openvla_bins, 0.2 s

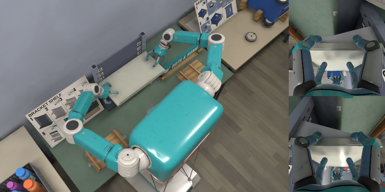R 62 -225 1852, -40 67 62, 1 68 -73, 83, tips 0 -52 123, 49 0 123, 0 45 122, -44 0 123. L -211 -16 1742, 37 9 93, -93 3 37, 87, tips 0 54 123, 52 0 123, 0 -46 122, -46 0 122. Base. Camera 1788, 1 -45 -89

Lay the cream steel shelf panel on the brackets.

140 123 114 128 128 128 182 128 129 128 128 128 128 128 132 128 124 128 128 124 137 109 128 128 128 178 128 126 128 127 128 128 128 125 128 125 128 128 128 128 128
